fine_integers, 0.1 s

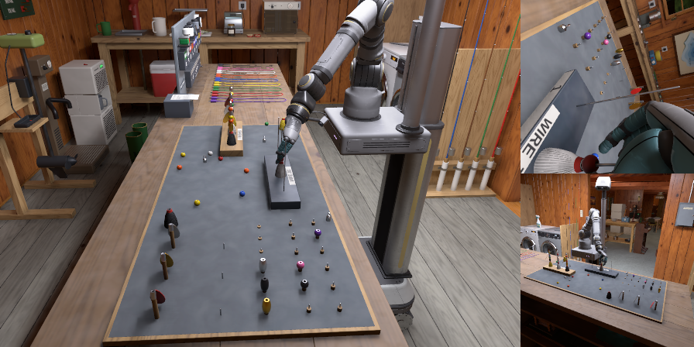R 404 381 95, 43 -4 -90, 25 96 8, 15, tips 12 21 104, 13 57 105, 5 38 59. Base. Camera 519 1308 535, -6 -88 -46, -100 7 0
40365,38058,9536,3695,26706,332,1457,1241,2071,10431,1307,5735,10547,490,3841,5933,0,0,0

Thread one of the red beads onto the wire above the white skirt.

40730,37670,9551,3767,26778,461,0,1339,2367,10431,1300,5722,10543,488,3576,6033,2,-6,1
